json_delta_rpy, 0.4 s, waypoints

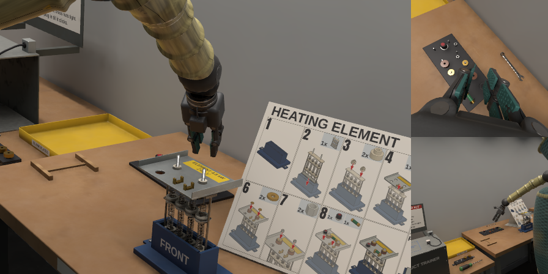R 922 -43 120, 39 39 -84, 71 -71 0, 28. Camera 169 -1254 646, 49 80 -34, 86 -50 9

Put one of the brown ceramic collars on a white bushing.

{"arm": {"position": {"x": 13.5, "y": 26.2, "z": -38.1}, "rotation": {"roll": 0.5, "pitch": -0.6, "yaw": 2.5}, "grip": 0.28}}
